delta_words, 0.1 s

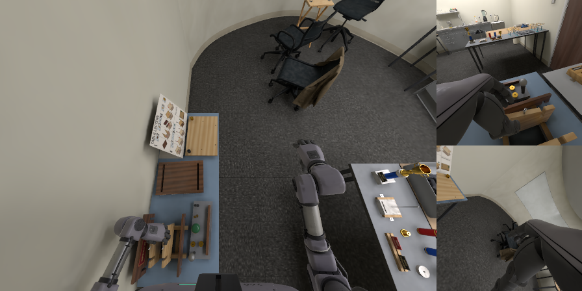R 373 628 213, 32 93 20, -13 -16 98, 96, tips 15 -12 123, 26 105 124, 5 106 125, -16 106 122, -40 102 103. L -303 887 -165, -8 90 -43, -99 -12 -6, 35, tips 15 -22 124, 23 -72 126, 5 -72 125, -13 -73 122, -34 -74 110. Base. Head 0 67. Camera 1103, 0 92 39, 100 0 0

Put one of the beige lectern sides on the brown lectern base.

Rt500500500i500500500m500500500r500500500 L right 5 down 18 near 14 tipaway 3 cw 6 tipright 7 close 1t500501500i500500500m500500500r500499500l500500500 E501500
